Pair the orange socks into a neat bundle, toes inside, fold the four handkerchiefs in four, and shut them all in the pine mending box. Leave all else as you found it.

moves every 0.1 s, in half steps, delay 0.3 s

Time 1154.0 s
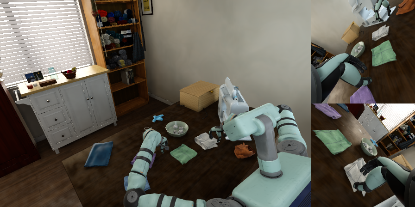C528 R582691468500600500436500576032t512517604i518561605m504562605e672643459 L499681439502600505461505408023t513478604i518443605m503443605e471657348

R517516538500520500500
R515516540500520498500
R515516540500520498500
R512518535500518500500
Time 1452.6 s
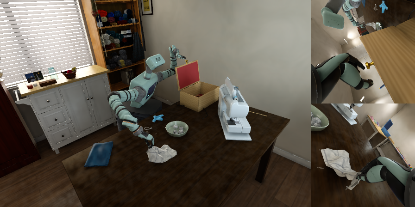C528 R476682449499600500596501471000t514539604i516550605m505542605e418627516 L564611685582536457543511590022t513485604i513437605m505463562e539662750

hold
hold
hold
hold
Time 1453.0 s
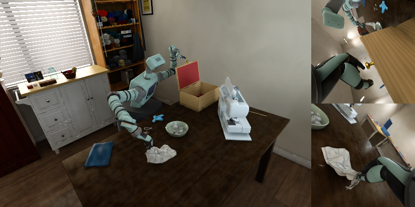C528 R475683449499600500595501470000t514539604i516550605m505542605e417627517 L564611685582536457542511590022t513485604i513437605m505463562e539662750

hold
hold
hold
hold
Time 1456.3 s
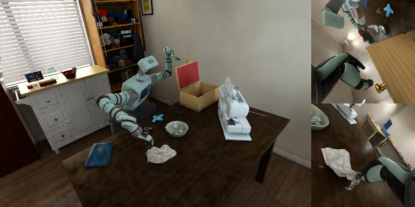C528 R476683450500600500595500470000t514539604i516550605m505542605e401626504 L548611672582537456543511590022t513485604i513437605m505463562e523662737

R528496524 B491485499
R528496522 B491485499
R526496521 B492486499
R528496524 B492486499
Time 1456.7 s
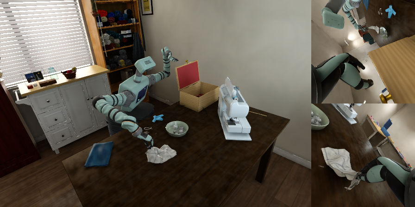C528 R475683450500600500595500470000t514539604i516550605m505542605e396626499 L543611667582536456543511589022t513485604i513437605m505463562e517662732

R530498524 B492485499
R528498522 B492485499
R524498521 B491486499
R524496521 B492486499
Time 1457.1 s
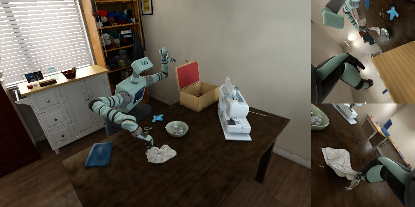C528 R475683450500600500595500470000t514539604i516550605m505542605e392626494 L537611663582537456544511589022t513485604i513437605m505463562e512662727

R526494523 B492486499
R526498521 B492487499
R523498519500498500500 B493488499
R523496519 B493488500
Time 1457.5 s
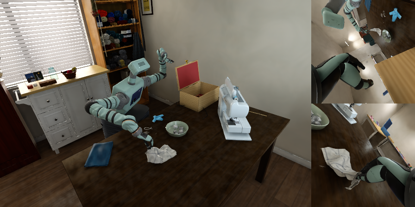C528 R475683450500600500595500470000t514539604i516550605m505542605e388628488 L530611658582536455544511589022t513485604i513437605m505463562e506662723

R522496521 B493488500
R521496520 B493488499
R519496516 B494489499
R519496516 B494490499
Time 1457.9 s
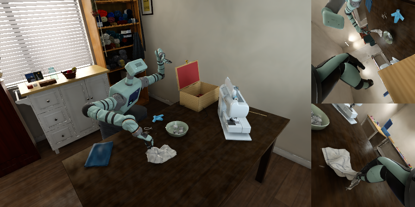C528 R476683450499600500596501470000t514539604i516550605m505542605e385629482 L526611654582537455544511589022t513485604i513437605m505463562e501662719

R519498516 B494490499
R515496515 B495491500
R514496513 B496492500
R514498513 B496492499
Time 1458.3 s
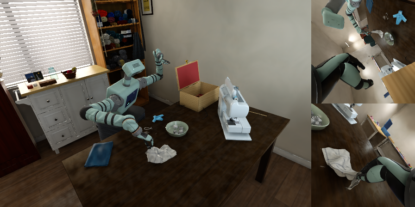C528 R476683450500600500595500470000t514539604i516550605m505542605e383631478 L521611650581537455544511589022t513485604i513437605m505463562e496662715

R514498511 B496493499
R510496510 B496494500
R508496510 B497495500
R507496507 B497496500
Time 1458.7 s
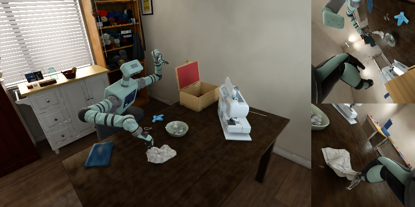C528 R476683450500600500595500470000t514539604i516550605m505542605e382632474 L518611647581537455545511589022t513485604i513437605m505463562e493662712

R507496505 B498496500
R503496507 B499497500
R501498504 B499498500
hold
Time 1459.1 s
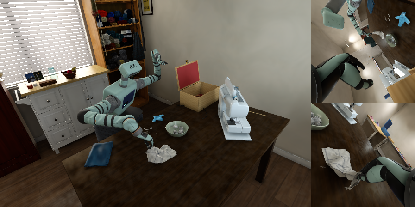C528 R476683450500600500595500470000t514539604i516550605m505542605e381633472 L515611646581536455545511589022t513485604i513437605m505463562e491662711

R496496497 B500500499
R498496498 B500500498
R505498505500498500500 B499499497
R512498511 B499498495
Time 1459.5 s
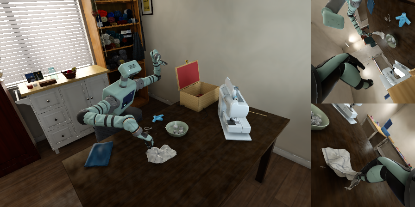C528 R476683450500600500595500470000t514539604i516550605m505542605e381634471 L514611645581537455545511589022t513485604i513437605m505463562e490662710

R516496513500496500500 B500497492
R521496516500496500500 B500497490
R529498520500496500500 B499496489
R532496526500494500500 B499496488
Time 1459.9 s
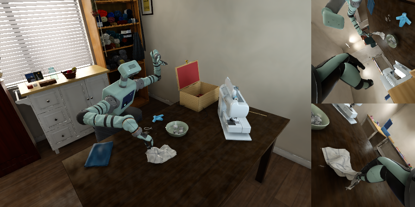C528 R475683449500600500595500470000t514539604i516550605m505542605e380634470 L514611644581536454545511588022t513485604i513437605m505463562e491662708

R533496529500494498500 B499495486
R539498530500494498500e542514492 B499495484
R543498531500492500500e546512493 B499495483
R546496535500492500500 B499494481
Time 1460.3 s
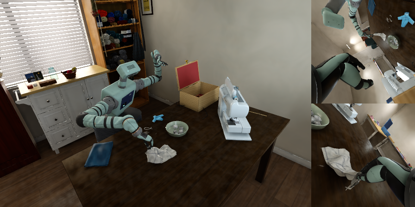C528 R475683449499600500596501470000t514539604i516550605m505542605e380637467 L515611638579537451548511587022t513485604i513437605m505463562e493662704

R550496538500492498500 B499493480
R552498539500492498500 B499493479
R553498541500492500500 B498493479
R555496543498492500500 B498493478
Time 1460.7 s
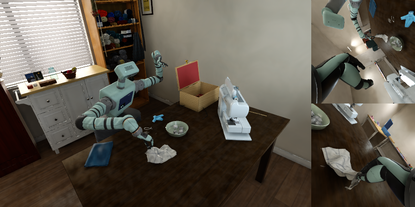C528 R475683449499600500596501471000t514539604i516550605m505542605e379640464 L515611629576537447553511584022t513485604i513437605m505463562e496662696

R555494543498492498500 B499492477
R557498544500490498500 B499492477
R559500542500490500500 B498492476
R556498546500490500500 B498492476
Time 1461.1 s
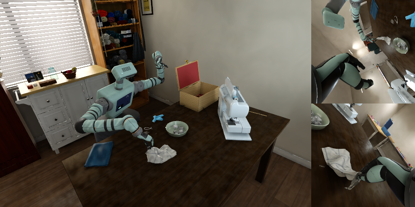C528 R475683450499600500595501470000t514539604i516550605m505542605e379643460 L513611618573537442558511580022t513485604i513437605m505463562e500662686

R556494546500490498500 B498492477
R557496544500492498500 B498493477
R557496544500492500500 B499493477
R555496541498490500500 B499493478
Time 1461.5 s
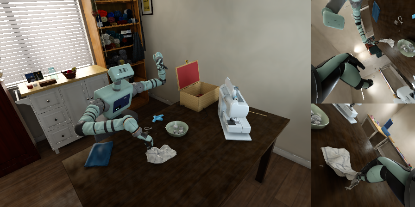C528 R475683449499600500596501470000t514539604i516550605m505542605e379646458 L512611606568537437564511576022t513485604i513437605m505463562e503662674

R554498539498492498500 B499493479
R547498540500492498500 B499493480
R546496537500492498500 B498493480
R543496533500494498500 B498494481
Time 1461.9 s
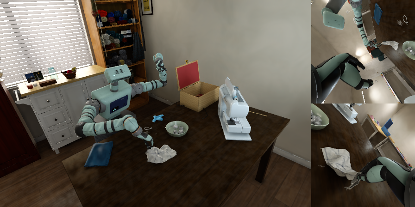C528 R476683449499600500596501470000t514539604i516550605m505542605e380648457 L509611594564537432569511571022t513485604i513437605m505463562e505662663

R539496532500494500500 B499495483
R537496530498494500500 B499495485
R533498527498494500500e538498514 B499495486
R528496524500494498500 B499496488
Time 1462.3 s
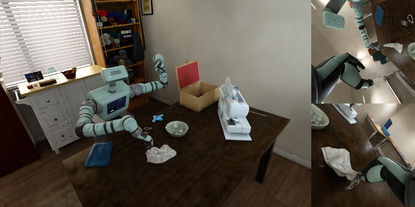C528 R475683449500600500595500470000t514539604i516550605m505542605e379649458 L506611584559537428574511567022t513485604i513437605m505463562e506662654

R523494519500496498500 B500496489
R519498516 B500497491
R516498511500498500500 B499498493
R512496511 B499498495
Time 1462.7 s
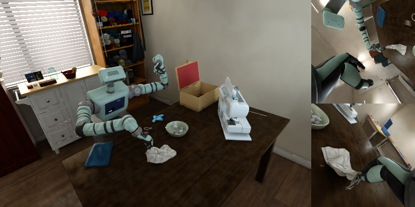C528 R475683449499600500595501470000t514539604i516550605m505542605e379648459 L503611578556536426576511563022t513485604i513437605m505463562e507662647

R504494509498498498500 B500499497
hold
R498498500500500500500
hold
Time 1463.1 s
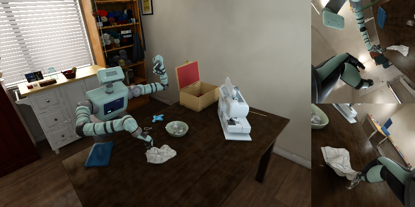C528 R475683449499600500595501469000t514539604i516550605m505542605e379648460 L502611574554537425578511562022t513485604i513437605m505463562e507662643

hold
hold
hold
hold
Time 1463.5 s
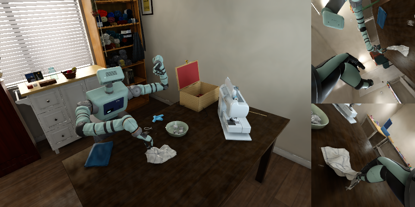C528 R475683449500600500595500470000t514539604i516550605m505542605e379648460 L502611574554537424578511561022t513485604i513437605m505463562e507662643

hold
L504502489500500508500t500497500i500503500
L512506478501498516500t500496500i500504500
L517508473502498521500t500498500i500501500
L518510469502498523500t500498500i500502500
L519512467501498525500t500494499i500506499m500500498
